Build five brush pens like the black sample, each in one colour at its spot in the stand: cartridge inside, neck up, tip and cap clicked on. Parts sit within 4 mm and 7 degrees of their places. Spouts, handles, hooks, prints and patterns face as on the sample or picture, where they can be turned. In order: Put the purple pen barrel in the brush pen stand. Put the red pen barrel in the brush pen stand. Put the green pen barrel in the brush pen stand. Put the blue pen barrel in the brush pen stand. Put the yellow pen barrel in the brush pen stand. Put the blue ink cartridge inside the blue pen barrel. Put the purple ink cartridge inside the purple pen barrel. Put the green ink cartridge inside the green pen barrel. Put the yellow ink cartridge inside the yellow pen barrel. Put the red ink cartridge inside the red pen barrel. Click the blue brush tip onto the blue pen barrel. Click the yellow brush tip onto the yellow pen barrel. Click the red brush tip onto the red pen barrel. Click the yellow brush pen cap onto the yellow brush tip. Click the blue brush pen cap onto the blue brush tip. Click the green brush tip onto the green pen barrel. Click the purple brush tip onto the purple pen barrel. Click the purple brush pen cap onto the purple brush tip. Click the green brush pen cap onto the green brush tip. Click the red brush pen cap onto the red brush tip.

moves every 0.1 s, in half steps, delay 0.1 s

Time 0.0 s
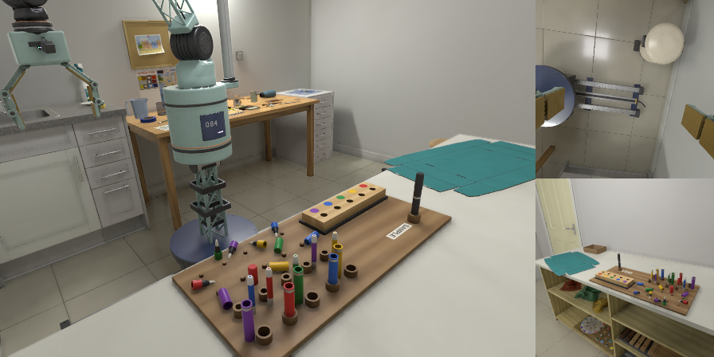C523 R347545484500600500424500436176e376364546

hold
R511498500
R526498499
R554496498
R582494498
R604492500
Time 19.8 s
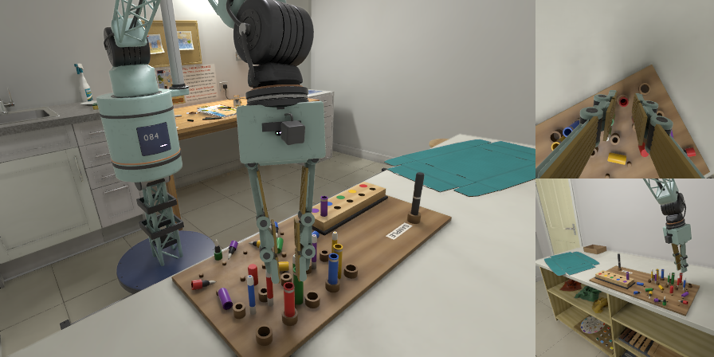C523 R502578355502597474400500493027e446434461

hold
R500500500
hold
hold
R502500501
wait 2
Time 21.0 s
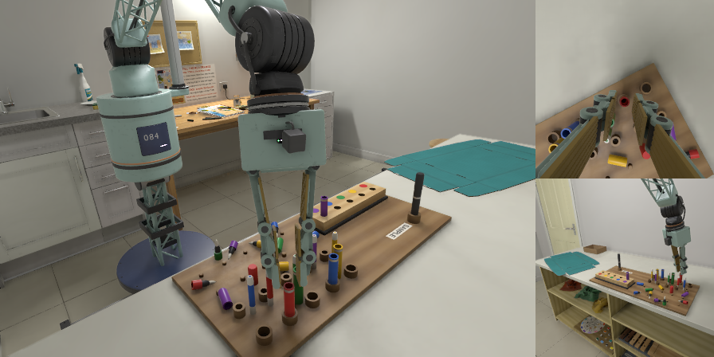C523 R503581355502597475400500493027e447436461

R500538500
R500522500
R500506500
hold
hold
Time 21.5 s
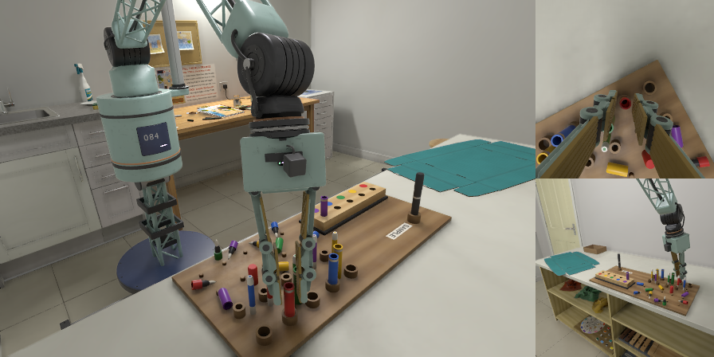C523 R503589355502597474400500493027e448441459

hold
hold
hold
R500500500500500500486
hold
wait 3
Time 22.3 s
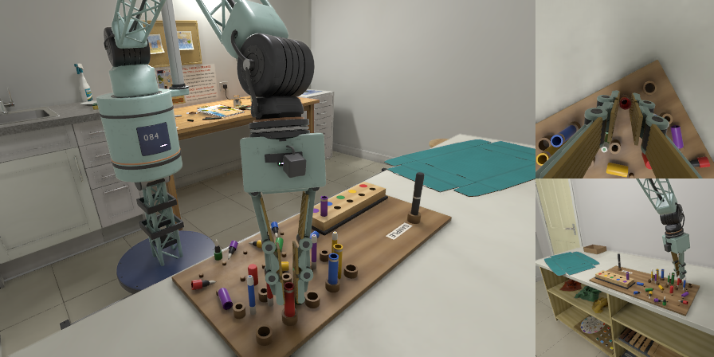C523 R503589355502597474400500493019e448441459

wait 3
R500488500
R500472500
R502440501
R504416506
R515404524
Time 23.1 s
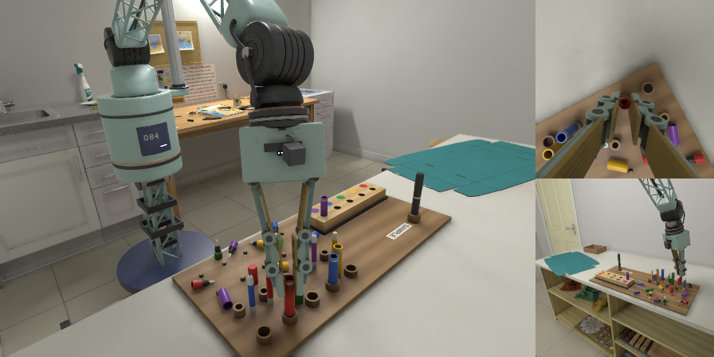C523 R503583355502597474400500493016e447437460

R525408543502498501500
R541426564501496503500
R549442577501494503500
R557460589501494503500
R558472591502494501500
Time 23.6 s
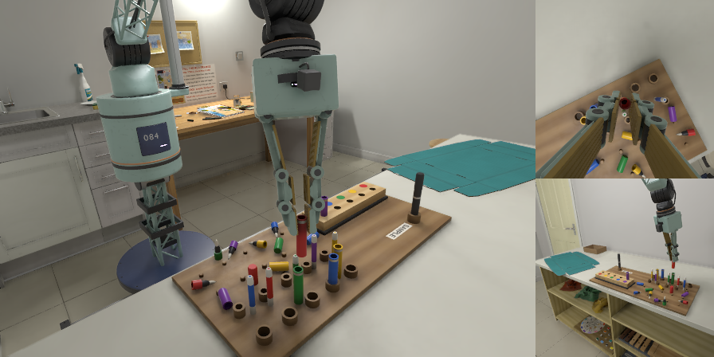C523 R510563367503596474400500490016e448420471

R560486594502494501500
R560492598
R561496596504494501500
R559500596504494501500
R558506593504494501500
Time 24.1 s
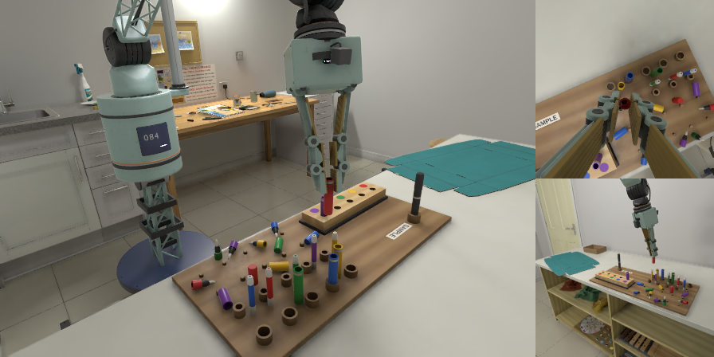C523 R525558391504596473401500485016e457409486

R559508596503494499500
R559512596503494499500
R559514596502494501500
R561516595502494501500
R560518594503494499500
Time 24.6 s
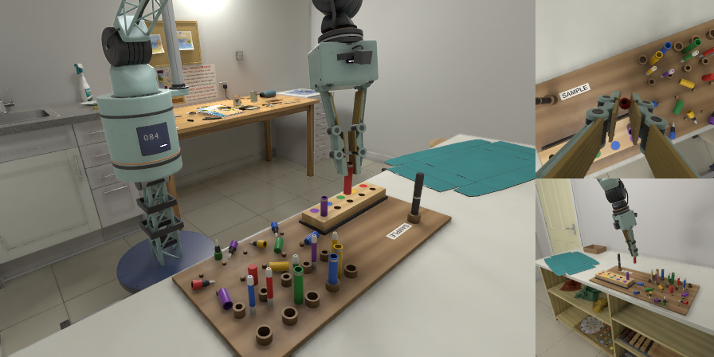C523 R540560416505596474402500480016e466406499

R558520593503494499500
R558520593
R557526595502494501500
R556528593502494501500
R557530591503494499500
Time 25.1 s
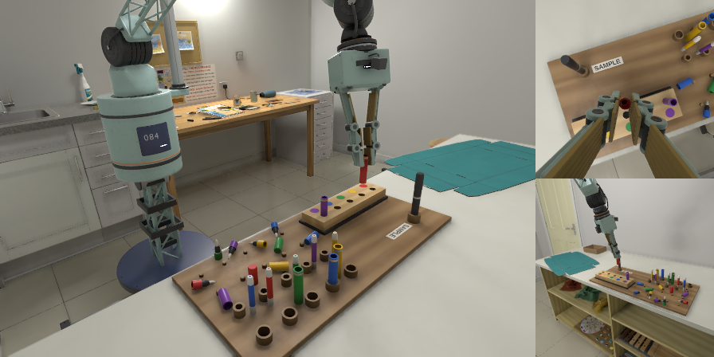C523 R556566440506596474403499476016e477406511

R555532588503496499500
R547532575
R536528558
R520520533
R509514516
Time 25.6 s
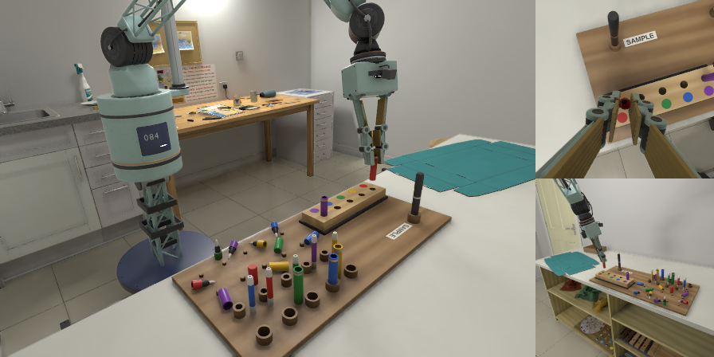C523 R567573459506596474404499473016e487411522

hold
hold
hold
hold
hold
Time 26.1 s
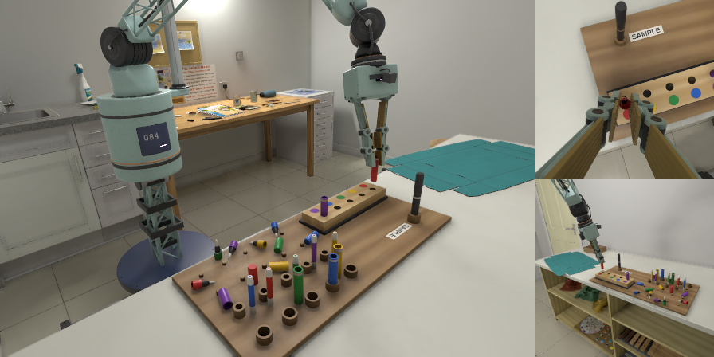C523 R569575462507597475404500473016e488412523

hold
R499500497
hold
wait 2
R500510500
R500520500
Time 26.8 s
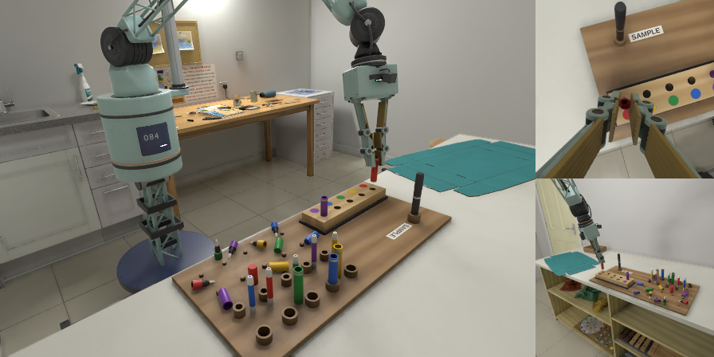C523 R569575462507597475404500473016e488412523

R500528500
R500526500
R500520500
R500516500
R500514500
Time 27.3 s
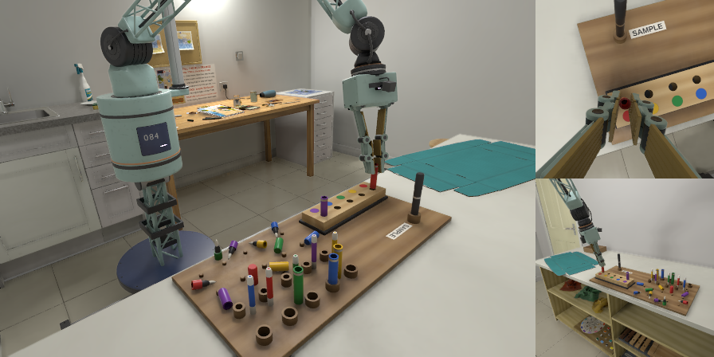C523 R569580462507597475404500473016e489416522

R500516500
R500522500
R500522500
R500518500
R500512500
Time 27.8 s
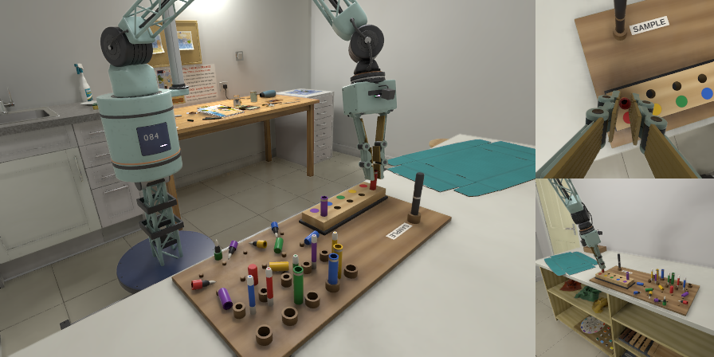C523 R569585462507597475404500473016e491419521

hold
hold
hold
R500500500500500500511
hold
hold
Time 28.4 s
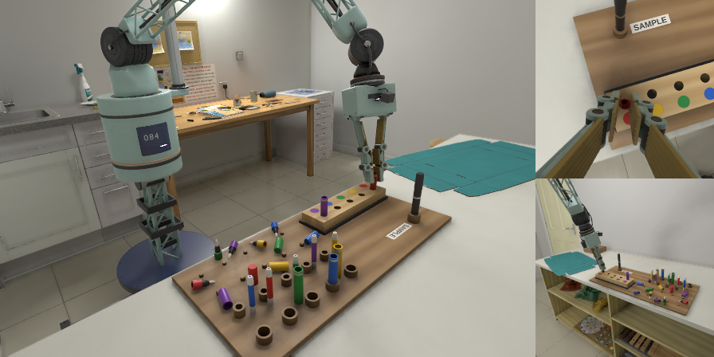C523 R569587462507597475404500473016e491420521

hold
hold
hold
hold
hold
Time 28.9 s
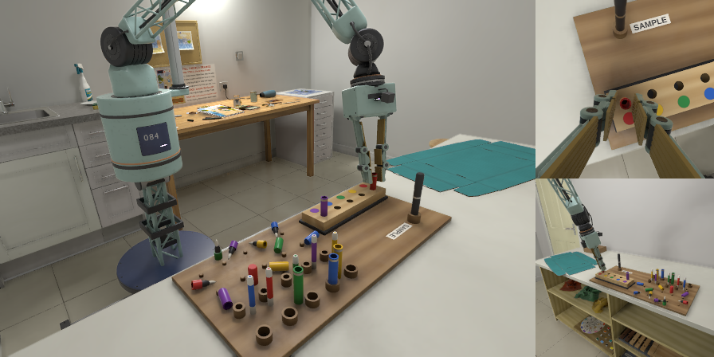C523 R569587462507597475404500473027e491420521

hold
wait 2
R500488500
R498472499
R497440497
R493420489500498500500
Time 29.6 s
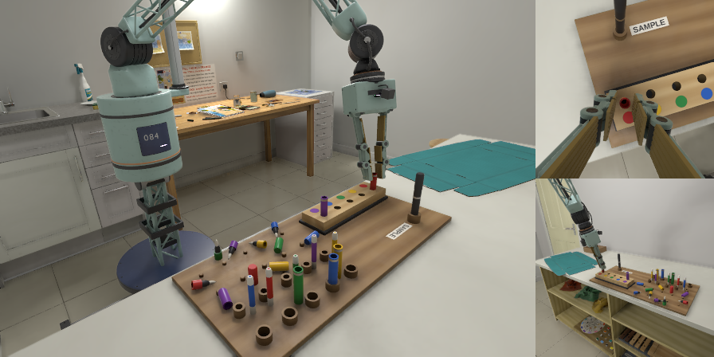C523 R569584462507597475404500473027e491418521

R475430457502496501500
R453460424504494501500
R441488400505490504500
R437492398506488502500
R439494399506488502500
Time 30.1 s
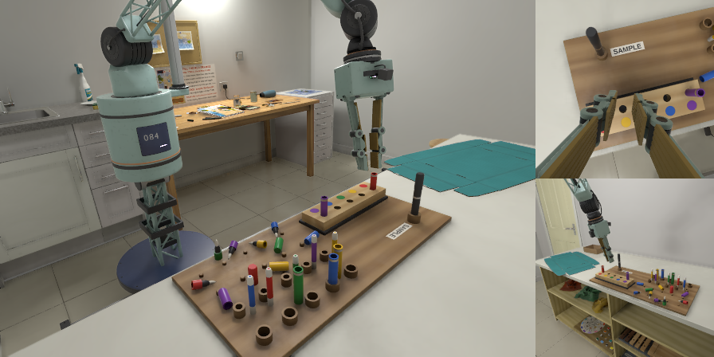C523 R559571446507597477406499467027e481410514

R439498399503488503500
R439502399503486503500
R438502401503486503500
R436504400503486503500
R441504400504486501500
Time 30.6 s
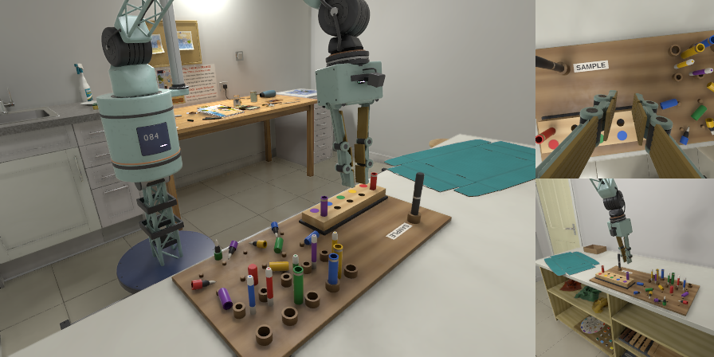C523 R544571420507598483410499456027e470412497

R440504402504486501500
R439504399502488501500
R438508401501488503500
R440506402501486503500
R441510400503486503500
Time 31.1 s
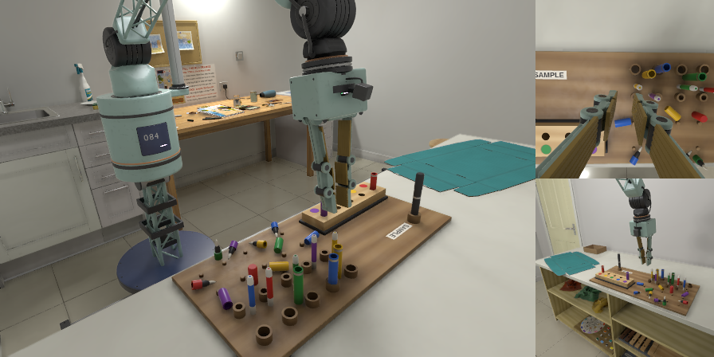C523 R528572395508599488416500445027e459420480

R441510400503488503500
R441512400501488503500
R441516404500490500500
R449518418500492500500
R460518434
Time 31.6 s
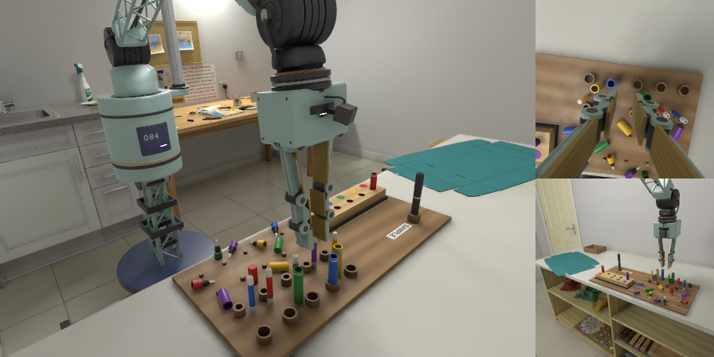C523 R514574372507600493423500437027e450434464

R478516462
R489512483
R499506496
hold
hold
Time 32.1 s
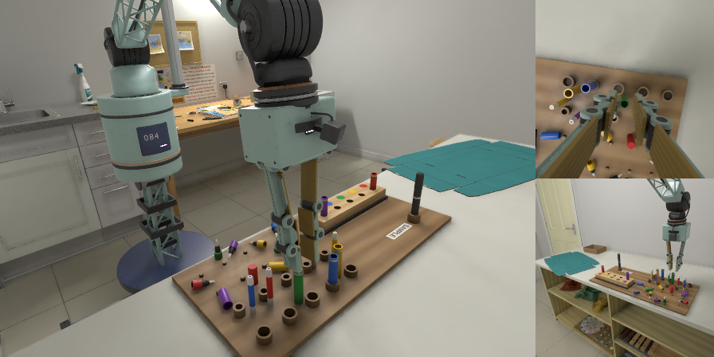C523 R508578363507600493424501435027e446441458

hold
hold
hold
R500512500
R499528497
R499546497
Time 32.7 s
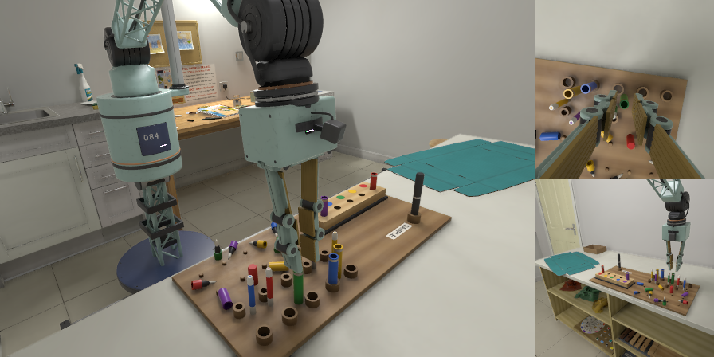C523 R509578363507599492424500436027e446441458

R500552500
R500540500
R501522498
R500506500
hold
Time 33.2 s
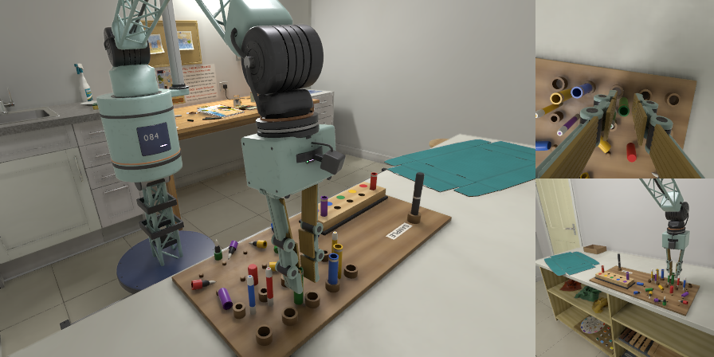C523 R508588363507599492424500436027e447448456

hold
hold
R500500500500500500486
R500500500
hold
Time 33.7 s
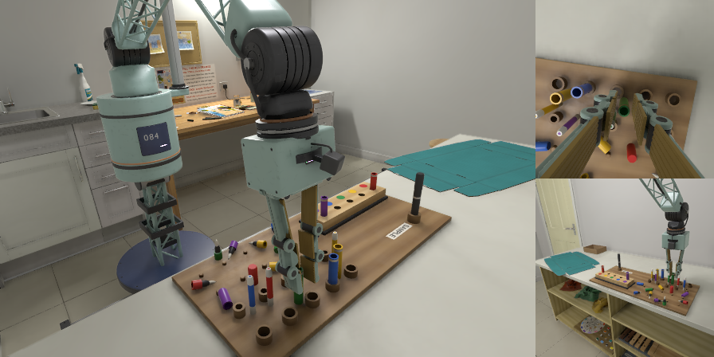C523 R508589363507599492424500436022e447447456

hold
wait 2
R500488500
R500470500
R500436500
R501410503
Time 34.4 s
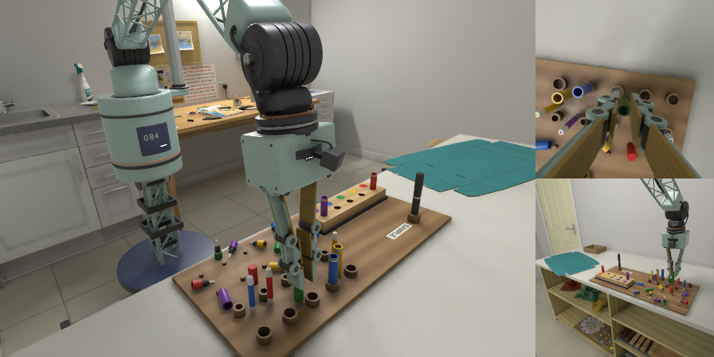C523 R508586363507599492424500436016e447446457

R506392513502502501500
R514392526502504501500
R526408552501506503500
R539428574501506503500
R548454590501508503500
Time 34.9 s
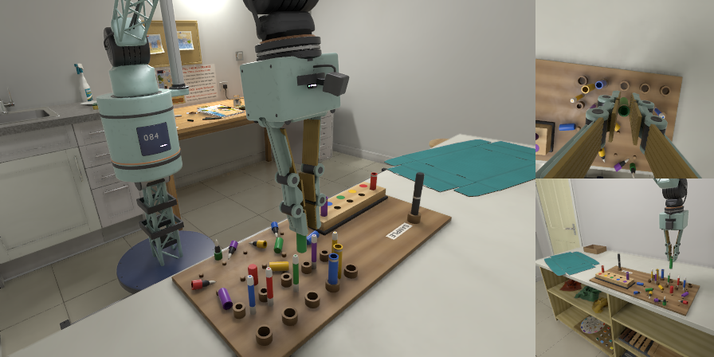C523 R511562368507599491422500437016e446427464

R553474600504508501500
R554492605504508501500
R554502605502508501500
R554512605502508501500
R554518603502506501500
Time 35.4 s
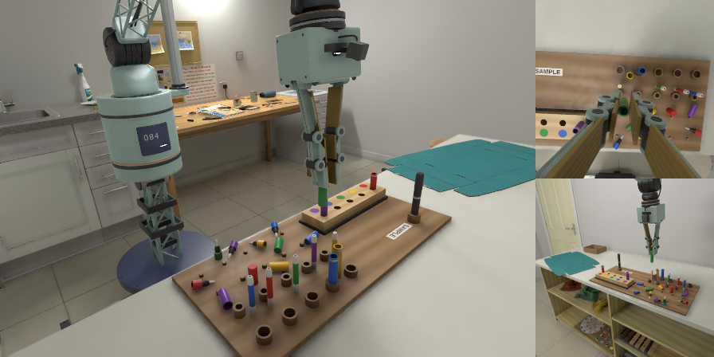C523 R523555390506599490418499443016e454413480

R552526602504506499500
R553530600504508499500
R551534599503508499500
R552536597502508501500
R550542597502506501500
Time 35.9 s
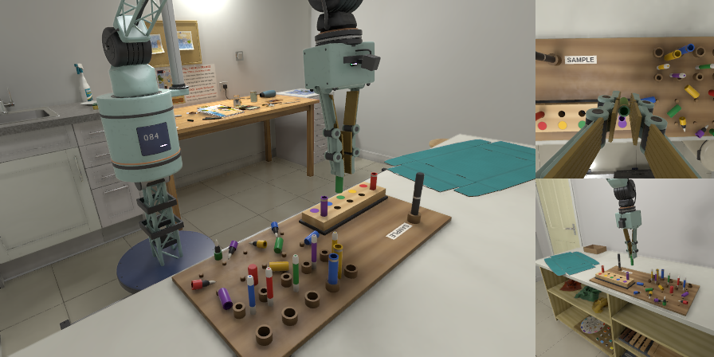C523 R538562419505599490414500449016e464409493

R550546592503506499500
R542544579503504499500
R531538560
R517528536
R507520517
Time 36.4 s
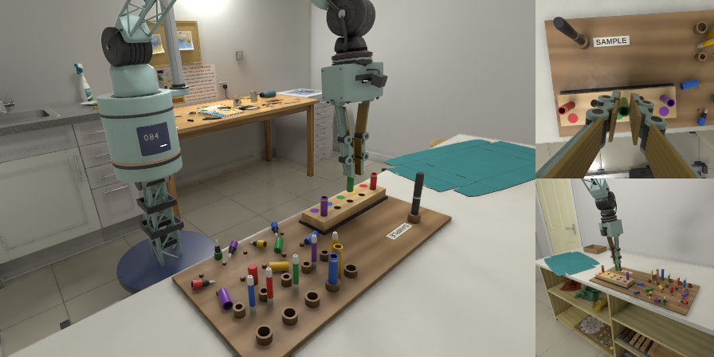C523 R549573440504599490412499453016e474411503

hold
hold
hold
hold
R503510499
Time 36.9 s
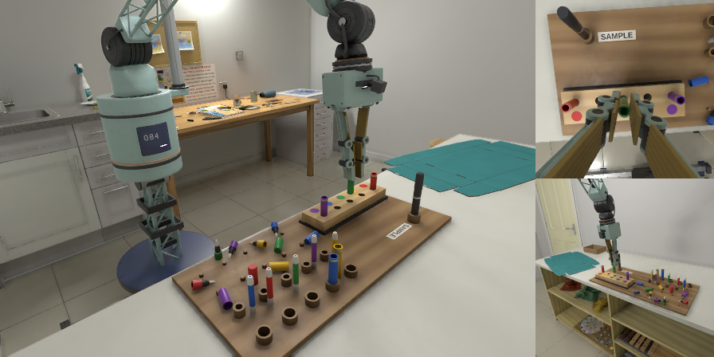C523 R550575442505599491412500453016e475412503

R503520499
R501528498
R500526500
R500520500
R500516500
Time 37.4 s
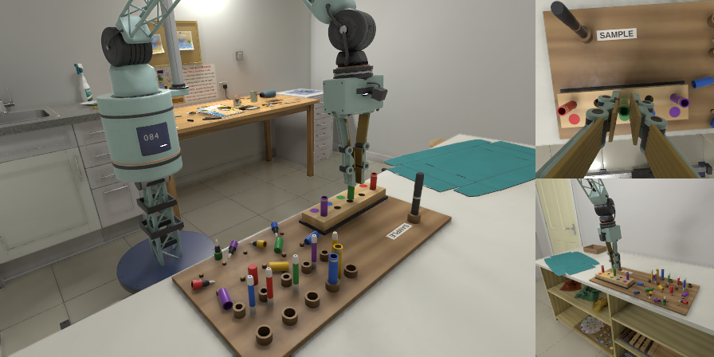C523 R550580442505599491412500453016e477416502

R500514500
R500516500
R500522500
R500522500
R500518500
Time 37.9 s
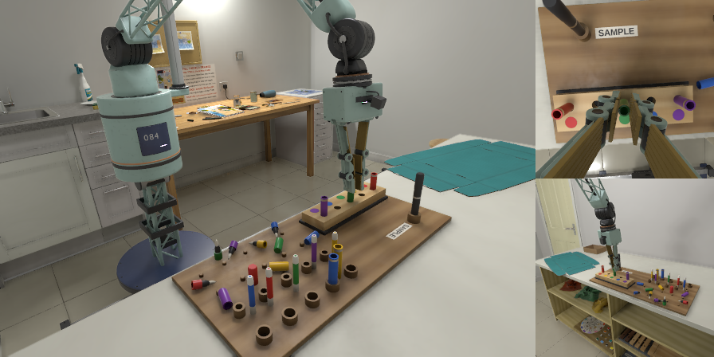C523 R550584442505599491412500453016e478418501

R500512500
hold
R500504500
hold
hold
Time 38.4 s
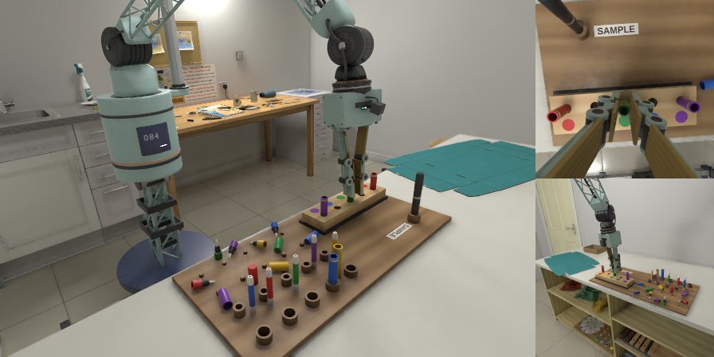C523 R550587442505599491412500453016e479420501

R500502500500500500511
hold
hold
hold
hold
hold
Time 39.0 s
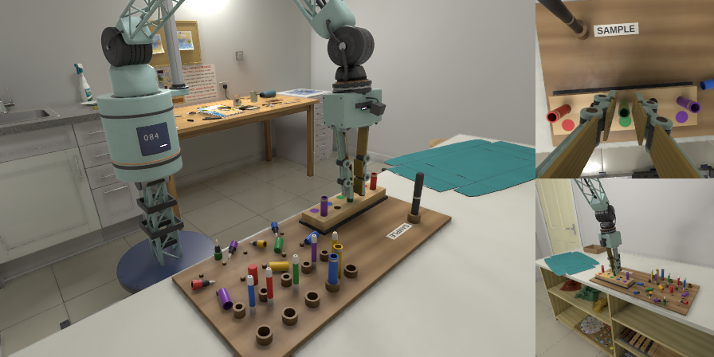C523 R550587442505599491412500453027e479420500

hold
hold
hold
R500488500
R500472500
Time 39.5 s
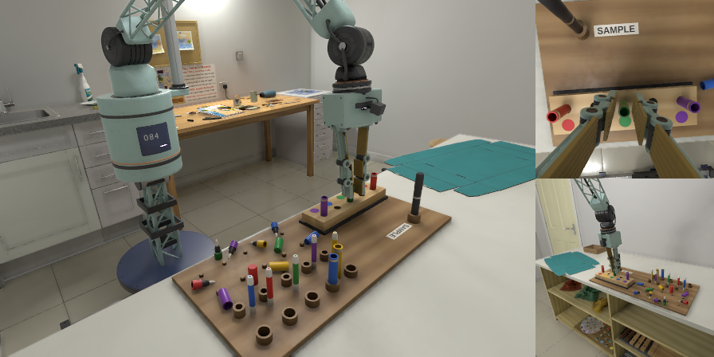C523 R550587442505599491412500453027e479420500

R498438499
R496414492500502500500
R486412463500512500500
R475434429502524501500
R465468404504534501500
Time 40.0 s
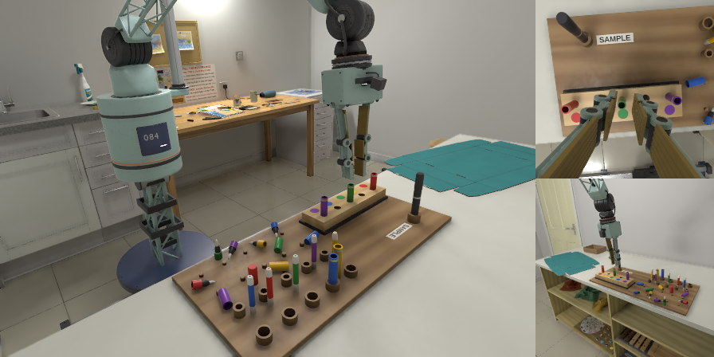C523 R549571440505599490410500456027e474411503

R461486397502538501500
R462500395500540500500
R462506395500540500500
R460510394499540502500
R459514396497540501500
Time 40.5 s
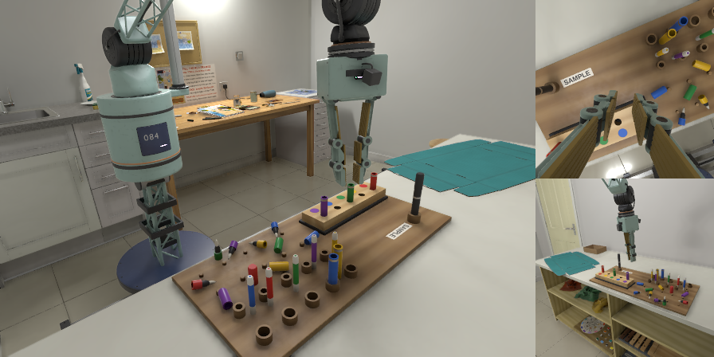C523 R540567414502600492401501487027e467417489

R462518395497540501500
R461520397498540499500
R461526397498538499500
R462530399496536499500
R468530412496526501500
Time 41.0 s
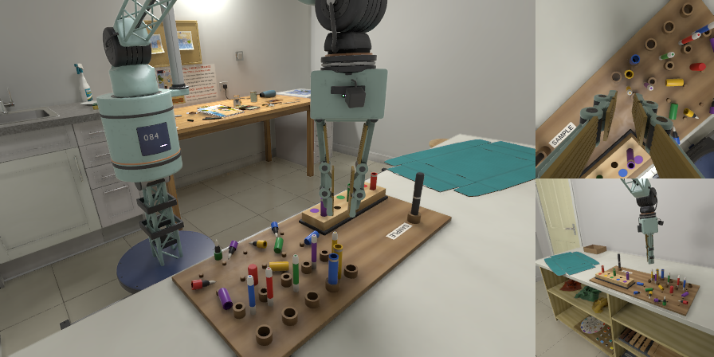C523 R529571388498600493402499522027e462434473

R474532431496514501500
R485526459
R494516481
R501506496
hold
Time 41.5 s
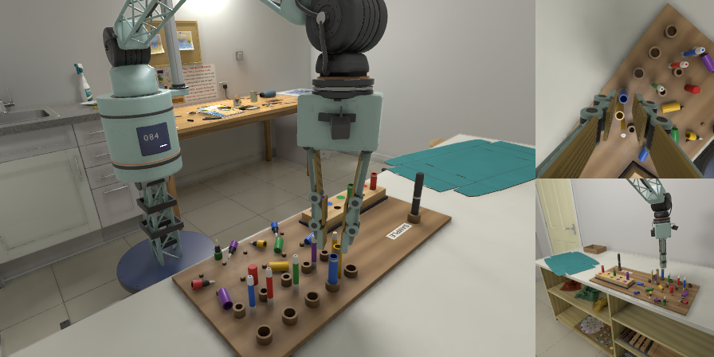C523 R524578372497600493406499535027e459448465

hold
hold
hold
hold
R500512500
